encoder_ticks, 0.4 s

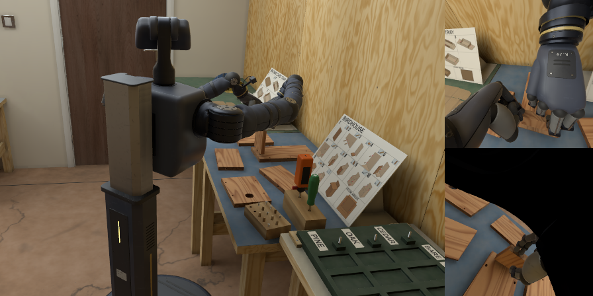R joints 86 14 -69 37 108 -111 -105, 605 -135 157, 0 0 -100, -71 71 0, 30, tips 15 24 124, 23 69 125, 6 70 125, -10 40 66, -21 39 60. L joints 66 6 -46 73 51 -77 44, 641 -67 161, -20 -41 -89, -97 23 10, 0, tips 21 -44 80, 17 -47 124, 6 -44 74, -10 -40 66, -22 -39 59. Torso joints 633. Base. Camera -890 -785 723, 79 47 -39, 53 -85 6
3022,2212,1257,2467,3276,786,851,30,15,24,124,23,69,125,6,70,125,-10,40,66,-21,39,60,2797,2120,1522,2875,2630,1167,2545,0,21,-44,80,17,-47,124,6,-44,74,-10,-40,66,-22,-39,59,633,0,0,2048

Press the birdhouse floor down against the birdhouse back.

3008,2206,1256,2453,3267,795,834,30,15,24,124,23,70,125,6,70,125,-10,41,66,-21,39,60,2779,2119,1517,2867,2622,1187,2535,0,21,-44,80,17,-48,125,6,-44,74,-10,-40,66,-22,-39,59,633,0,0,2048
